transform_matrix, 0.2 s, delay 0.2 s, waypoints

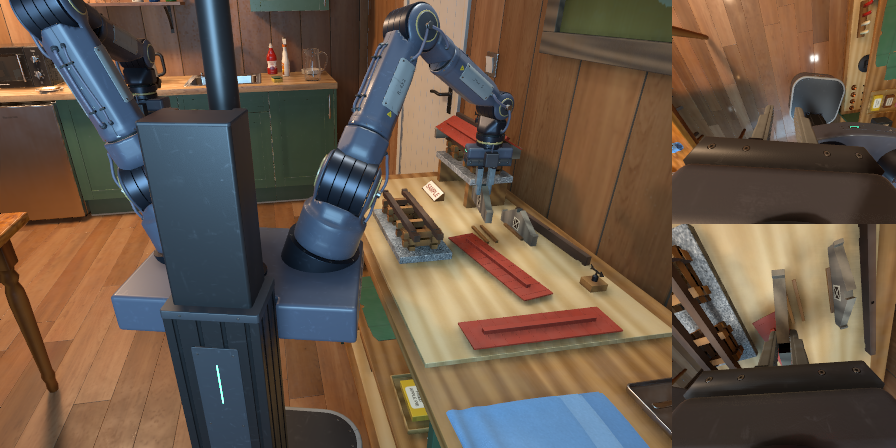R 371 -538 158, 0 0 -100, 4 -100 1, 16. L 316 327 283, 0 0 -100, 0 -100 0, 29. Base. Camera -772 -266 610, 89 10 -44, 10 -99 -1
right matrix: 0.999 0.041 0.001 0.371 0.041 -0.999 -0.005 -0.538 0.001 0.005 -1.000 0.158; gripper: 0.016
left matrix: 1.000 -0.002 0.001 0.316 -0.002 -1.000 0.001 0.327 0.001 -0.001 -1.000 0.283; gripper: 0.029
base: 0.000 0.000 0.000

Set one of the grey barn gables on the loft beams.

right matrix: 0.995 -0.099 0.000 0.358 -0.099 -0.995 -0.005 -0.523 0.000 0.005 -1.000 0.163; gripper: 0.000
left matrix: 1.000 -0.014 0.002 0.316 -0.014 -1.000 0.002 0.327 0.002 -0.002 -1.000 0.283
base: 0.000 -0.001 0.000
